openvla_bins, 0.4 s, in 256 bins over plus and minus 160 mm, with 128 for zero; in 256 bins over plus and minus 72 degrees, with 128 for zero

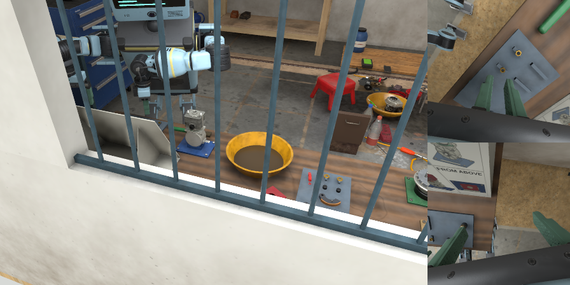R -546 -163 1363, 0 79 61, -100 0 0, 110. L -289 -140 1486, 0 81 59, 16 58 -79, 20. Base. Camera 846, -1 -80 -60

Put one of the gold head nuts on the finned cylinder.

128 128 128 128 128 128 255 128 138 132 128 127 127 46 128 128 128
